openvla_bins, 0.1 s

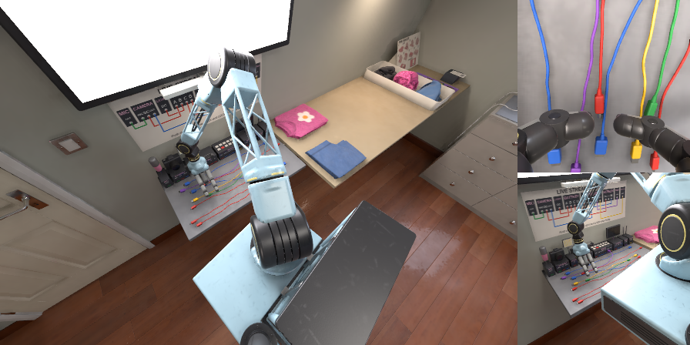R -325 41 1121, 6 66 75, 55 61 -57, 18, tips 0 -22 157, 30 124 158, 0 20 160, -30 125 157. Base. Camera 994, 0 -59 -81

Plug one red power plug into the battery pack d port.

127 134 135 128 128 128 34 128 128 128 128 128 128 128 128 128 128 128 128 128 128 128
